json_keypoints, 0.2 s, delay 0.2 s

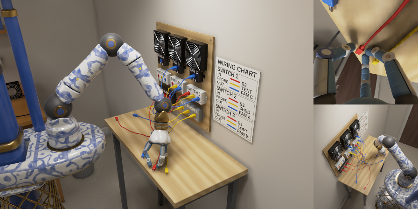R 422 -193 18, -24 -38 -89, 88 -47 -4, 17, tips 0 -33 146, 7 4 147, -8 4 147. Base. Camera 179 -1123 771, 23 87 -44, 96 -28 -4
{"arm": {"points": [451.0, -147.3, 125.4, 405.8, -184.4, 18.9, 438.9, -201.8, 17.5], "thumb": [0.0, -33.4, 146.2], "index": [7.0, 3.8, 146.5], "middle": [-7.7, 3.8, 146.6]}, "base": [0.0, 0.0, 0.000]}

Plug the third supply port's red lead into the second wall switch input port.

{"arm": {"points": [451.1, -147.3, 120.5, 406.7, -184.6, 13.9, 438.6, -201.4, 12.6], "thumb": [0.0, -31.4, 147.2], "index": [4.1, 2.2, 146.7], "middle": [-4.5, 2.8, 147.0]}, "base": [-0.1, 0.0, 0.000]}
